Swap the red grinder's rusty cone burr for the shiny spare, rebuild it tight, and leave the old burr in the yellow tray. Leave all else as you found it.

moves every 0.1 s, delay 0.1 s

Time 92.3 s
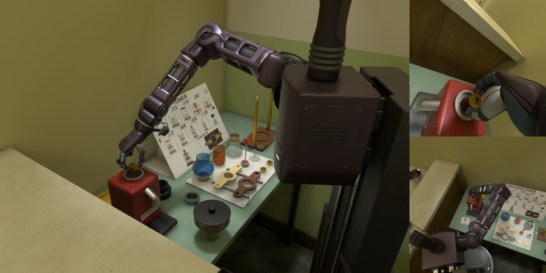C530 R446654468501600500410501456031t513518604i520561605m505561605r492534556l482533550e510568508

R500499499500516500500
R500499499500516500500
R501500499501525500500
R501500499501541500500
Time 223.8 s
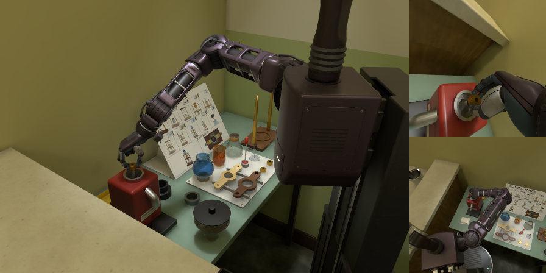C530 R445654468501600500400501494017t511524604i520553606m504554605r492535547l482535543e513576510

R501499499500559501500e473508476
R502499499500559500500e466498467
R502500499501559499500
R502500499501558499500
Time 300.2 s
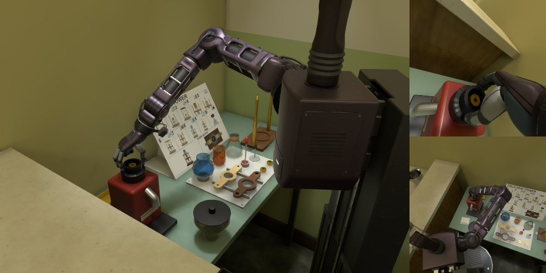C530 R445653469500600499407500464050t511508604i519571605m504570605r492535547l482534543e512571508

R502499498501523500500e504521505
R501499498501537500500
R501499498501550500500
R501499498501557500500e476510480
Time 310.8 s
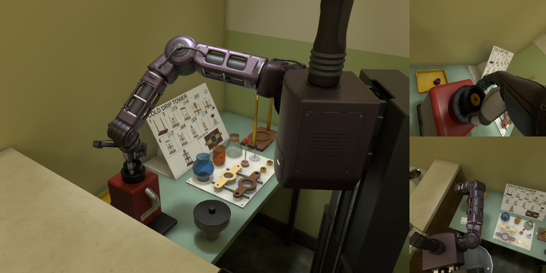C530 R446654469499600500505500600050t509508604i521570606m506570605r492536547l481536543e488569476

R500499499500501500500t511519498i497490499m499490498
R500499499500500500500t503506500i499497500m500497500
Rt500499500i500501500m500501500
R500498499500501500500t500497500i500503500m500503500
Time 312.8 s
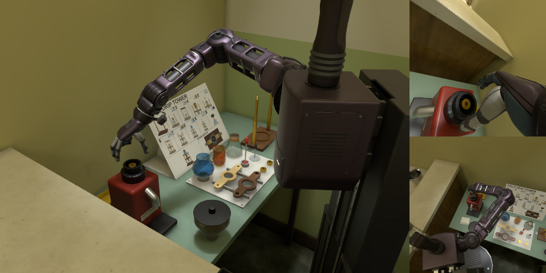C530 R446643468501600500410501457076t512495604i520584605m506584605r492534555l482532550e517572512

R500495500500466500500
R501495499500464500500
R501494499500461500500e489517494
R501494498500458500500e482513488
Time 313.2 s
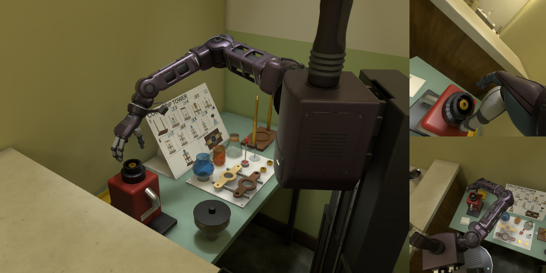C530 R446641469500600501438501421076t512495604i520584605m506584605r492534555l482533550e517576512

R500494497499461500500e481511486
R501495497499469500500e485507487
R510500498498487501500
R522507498496503501500
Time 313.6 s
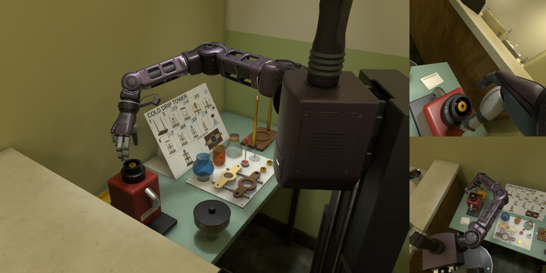C530 R445639468500600499481499402076t512495604i520584605m506584605r492534555l482533550e510580508

R536516498492518501500
R546521497489527501500
R550523496486533502500
R549521495484534502500
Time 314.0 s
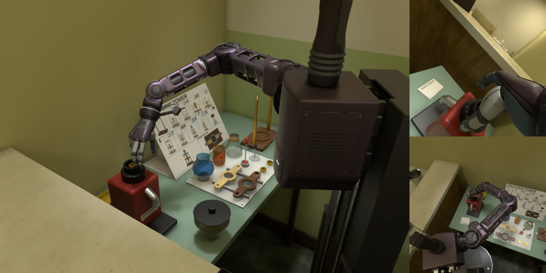C530 R460646467497599488456488411076t512495604i520584605m506584605r492534555l482533550e523583516

R539516495486529501500
R526510496490520500500
R517507497493514500500e517497505
R514507497494513500500
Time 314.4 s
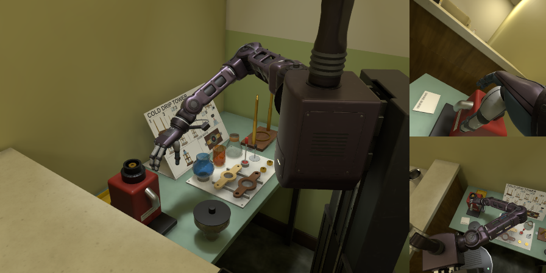C530 R473652466488596474429474435076t512495604i520584605m506584605r492534555l482533550e543585523

R515506494493511501500e507493502
R519507494492514501500
R527513496489522501500e521505503
R535518498486530500500
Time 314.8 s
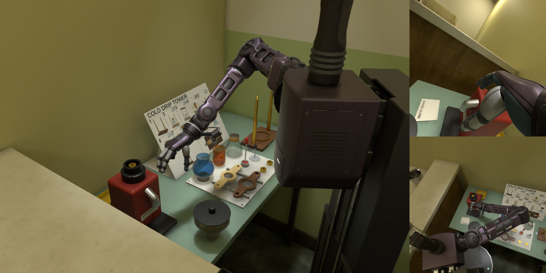C530 R480655464481592467418466453076t512495604i520584605m506584605r492534555l482533550e546582524

R542522499483534499500
R542518497481534501500e507516498
R542519494480534502500e498526496
R541520494480533502500e492535493
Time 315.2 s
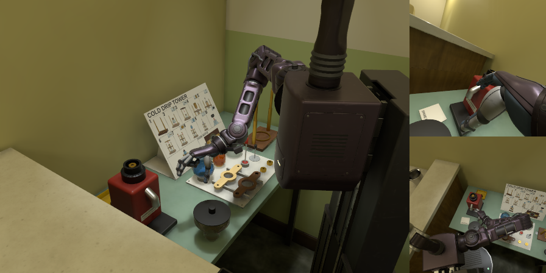C530 R495662463464584459408461500076t512495604i520584605m506584605r492534555l482533550e554589525

R537519495481529502500e492538492
R530514497485522502500e496534491
R523511497489517502500e502530492
R522511496489516501500e515529492
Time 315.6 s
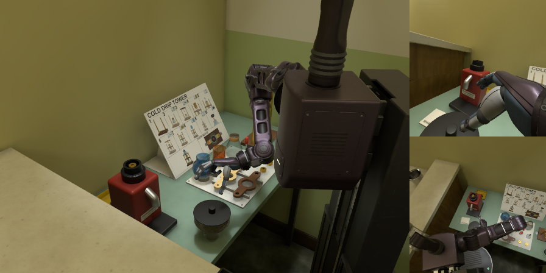C530 R507668461446572456417463541076t512495604i520584605m506584605r492534555l482533550e551602522

R520511496490514501500e530527492
R519510497491512501500e539522492
R519510497491512502500e540520490
R518510497491512502500e539518488
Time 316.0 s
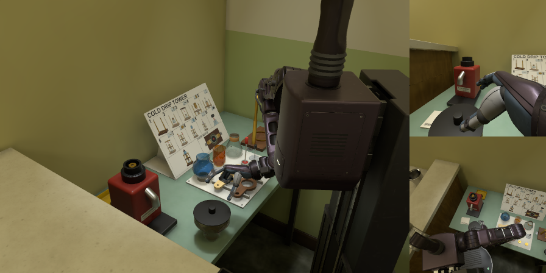C530 R515671460436565458427468561076t512495604i520584605m506584605r492534555l482533550e560613518

R518511497491512502500e539517485
R525520496486517503500e550524475
R535531495480524505500e563531460
R538542494477527507500e564534447
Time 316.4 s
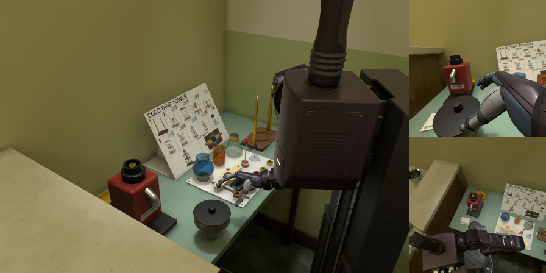C530 R523678459425555462443478579076t512495604i520584605m506584605r492534555l482533550e577621512

R532547495479525507500e552531442
R520544496483519506500e534525448
R509536497488513504500e520519460
R502522499493507502500e510511475
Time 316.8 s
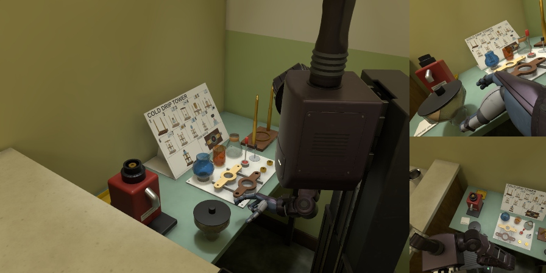C530 R534694458411537475472497596076t512495604i520584605m506584605r492534555l482533550e597633490

R500510500497503500500e506504488
Re504500496
hold
hold
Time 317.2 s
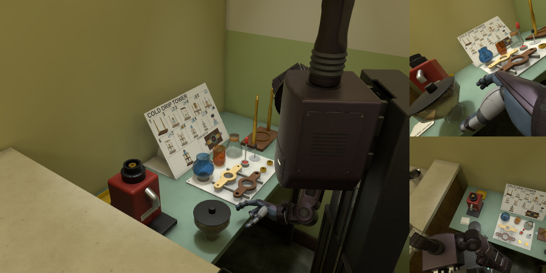C530 R534698458409536477476501597076t512495604i520584605m506584605r492534555l482533550e601636483

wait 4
R498500500
R497500500
hold
hold
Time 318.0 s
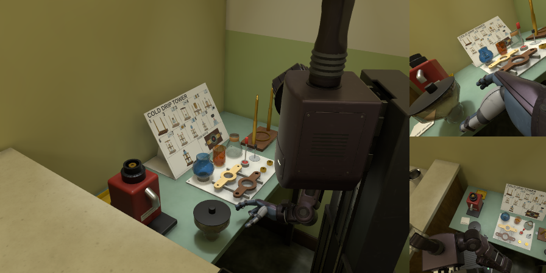C530 R534698458409536477476501597076t512495604i520584605m506584605r492534555l482533550e601636483

hold
R490507496e501506490
R479515493e500512478
R466520489e493520471
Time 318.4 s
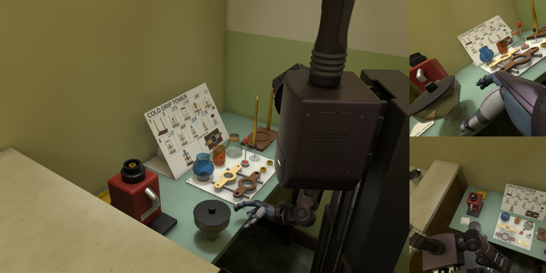C530 R531700457409536477476501597076t512495604i520584605m506584605r492534555l482533550e601637482

R458521487
R458516487
R462509490
R471504492
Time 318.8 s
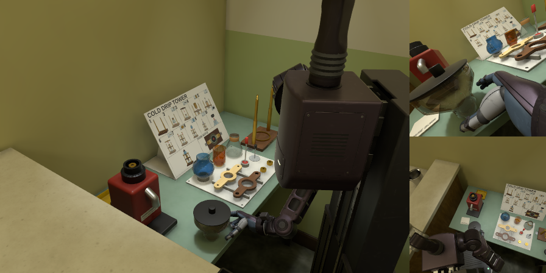C530 R516707453409535477476501597076t512495604i520584605m506584605r492534555l482533550e595645472

R479502494
R488501496
R495500498
hold
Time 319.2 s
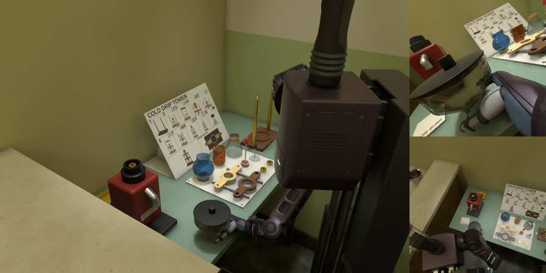C530 R509708451409536477476501597076t512495604i520584605m506584605r492534555l482533550e590649469

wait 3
Rt500506500i500495500m500496500
hold
Rt500505500i500495500m500495500
Rt500505500i500495500m500495500
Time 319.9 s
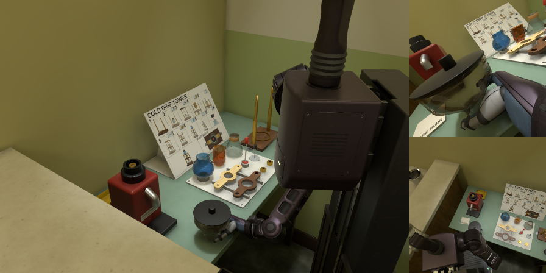C530 R509708451410536477476501597068t512499604i520579605m506581605r492534555l482533550e590649469

Rt500506500i500495500m500495500
Rt500506500i500495500m500495500
Rt500505500i500495500m500495500
Rt500505500i500495500m500495500
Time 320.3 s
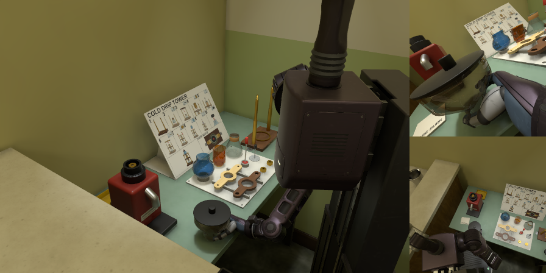C530 R509708451410536477476501597056t512505604i520573605m506575605r492534555l482533550e590649469

Rt501500500i500499500m500495500
Rt500505500i500498500m500498499
Rt501518499i499492500m500493499r500500498l501500499
Rt502529495i499486499m499488497l501500498
Rt502531493i499485498m499486497r500500497
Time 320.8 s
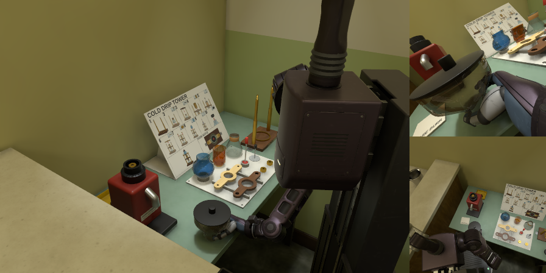C530 R509708451410536477476501597051t513508604i520571605m506571605r492534555l482533550e590649469

R499498500t502531493i499483498m500484497l500500498
R499495500r500500498l500500498
R499491499r500500498l500500498
R500487499r500500498l500500498
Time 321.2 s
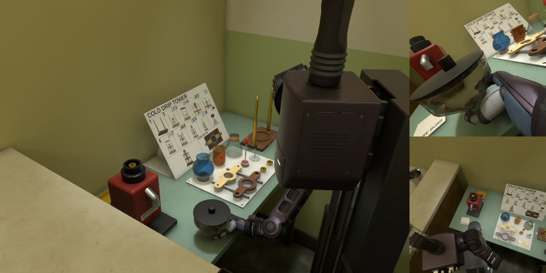C530 R509707451410536477476501597049t512509605i520570605m506571605r492534552l482533547e590648469

R500484499
R500487499t504531493r500500498l500501498
R499493499
hold
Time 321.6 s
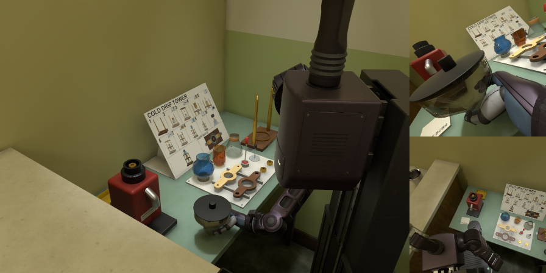C530 R509702451410536477476501597049t511509605i520570605m506571605r492534550l482534545e593646471

Rr499501499l500501499
hold
R500497499
R500487499500499500500r500501499
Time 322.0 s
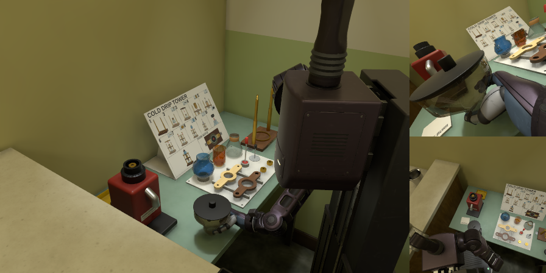C530 R509701451410536477476501597049t512509605i520570605m506571605r491535548l482535543e593646471

R499474500500498500500
R495459501500495500500e510485522
R491448502500493500500e508482529
R482442505500492500500e501482533
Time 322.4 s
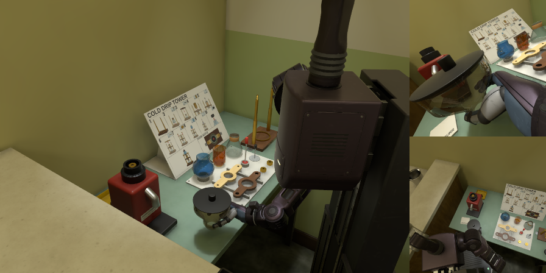C530 R508692451410536474473501596049t512509605i520570605m506571605r492536547l482535543e597643475

R473442508500491501500e492484533
R462445510500490501500e479488535
R455451512500489501500e467490537
R449457513500489500500e457491538
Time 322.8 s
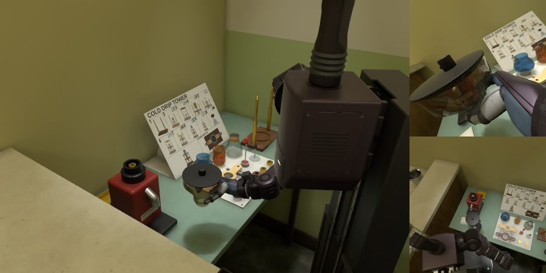C530 R499670454414536464461501592049t512509605i520570605m506571605r492536547l482535543e594636489

R446461514500489500500t505531493m499485497r500501499e451487538
R445463514500489500500
R445463515500490501500
R445463515500490500500
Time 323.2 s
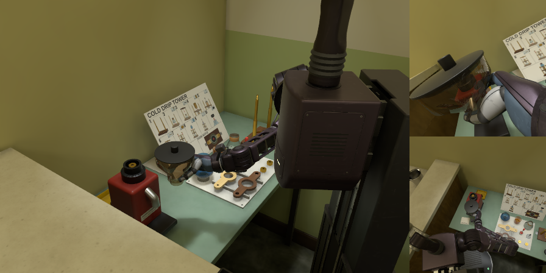C530 R478654460421536451448501585049t513509605i520570605m505571605r492536547l482535543e576632504

R446466515500491500500
R453474512500493500500e455469520
R459483510500494500500e455462519
R465492510501496500500t502531493e458459516
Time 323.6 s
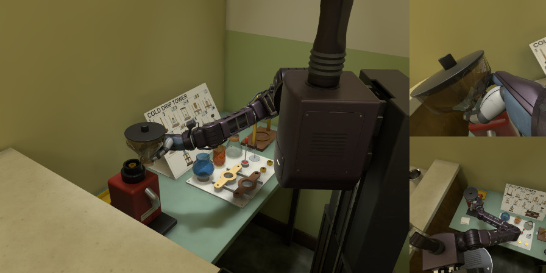C530 R458640465427536441437501578049t514509605i520570605m505570605r492536547l482535543e557622514

R475504509e474477507
R485513506500499500500
R494513501
hold
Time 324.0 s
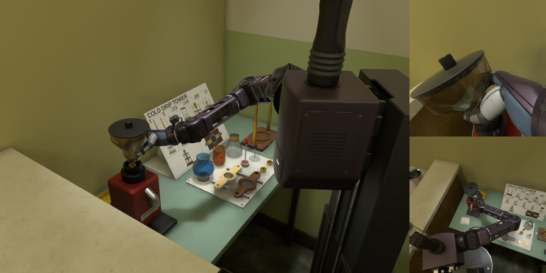C530 R447641469430536438434501575049t513509605i520570605m505570605r492536547l482535543e545612517

R500501499
Rt501531493
hold
hold
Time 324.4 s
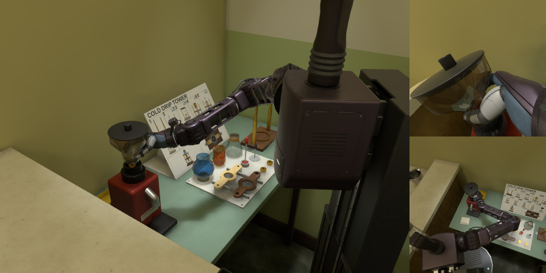C530 R446643469430536438434501575049t513509605i520570605m505571605r492536547l482535543e545613516

hold
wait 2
R501499498
hold
hold
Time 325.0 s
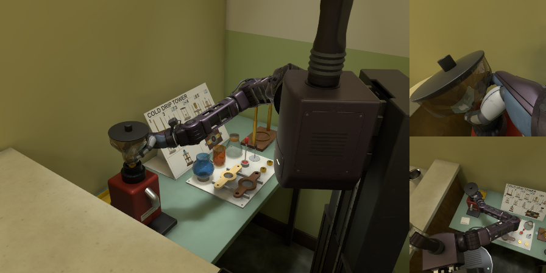C530 R446643469430536438434501575049t512509605i520570605m505571605r492536547l482535543e545613516

Rt504531493
hold
hold
hold
R500501499499500498500
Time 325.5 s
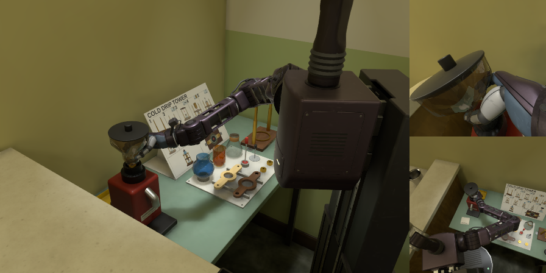C530 R446643469430536438434501575049t512509605i520570605m505571605r492536547l482535543e545613516

R500503499498500497500
R500504499
R500505499
R500505499
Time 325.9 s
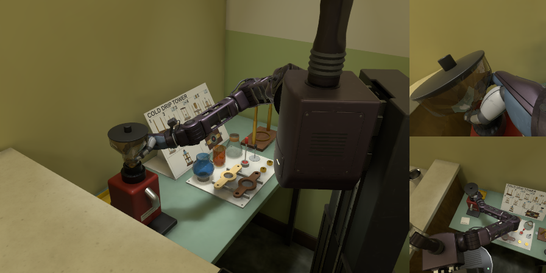C530 R446644469431536437434504575049t512509605i520570605m505571605r492536547l482535543e545613516

R500504499
R500504499
R501505499
R501505499
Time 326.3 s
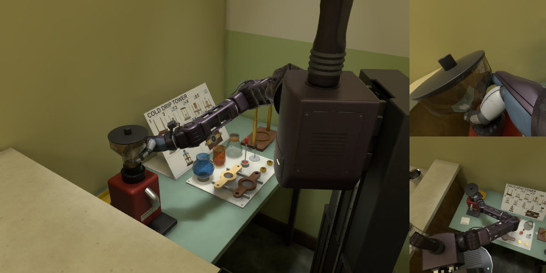C530 R446646469431536437434504575049t513509605i520570605m505571605r492536547l482535543e545615516

R501504499
R501504499
R501504499
hold
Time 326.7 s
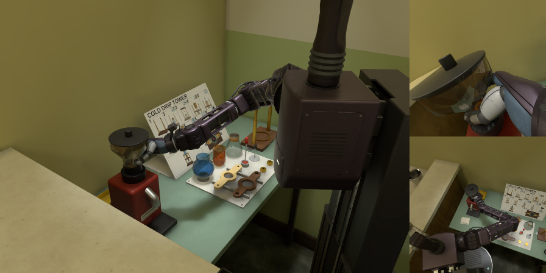C530 R446648469431536437434504575049t513509605i520570605m505571605r492536547l482535543e545616515

hold
Rt503530493i499485498m499486497
R500500499500499500500t501515498i499493499m500493499
Rt500499500i500501500m500500501
Rt500498500i500502500m500502500
